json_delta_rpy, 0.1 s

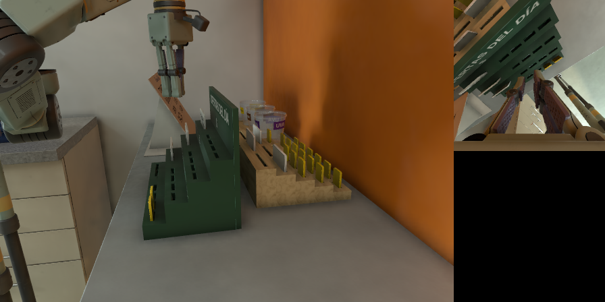R 510 -196 277, -1 0 -100, -83 -56 1, 16. Base. Camera 268 -890 359, 44 85 -30, 88 -47 -4

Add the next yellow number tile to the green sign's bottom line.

{"arm": {"position": {"x": 21.8, "y": 3.5, "z": 3.0}, "rotation": {"roll": 0.0, "pitch": 0.2, "yaw": 6.9}}}
